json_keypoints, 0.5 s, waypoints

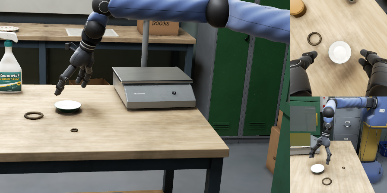R 889 -856 109, 32 -24 -92, -60 -80 0, 130, tips 0 -77 177, 15 76 178, -15 76 178. Camera 935 983 676, -18 -93 -31, -98 17 6
{"arm": {"points": [850.8, -827.3, 219.3, 934.3, -796.6, 109.3, 843.9, -916.2, 109.4], "thumb": [0.0, -76.8, 176.9], "index": [15.2, 75.6, 178.0], "middle": [-15.2, 75.5, 178.0]}}

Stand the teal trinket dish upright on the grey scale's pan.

{"arm": {"points": [856.4, -838.7, 196.4, 941.2, -809.0, 87.2, 850.3, -927.9, 86.8], "thumb": [0.0, -76.5, 176.6], "index": [15.2, 75.4, 178.5], "middle": [-15.2, 75.4, 178.5]}}
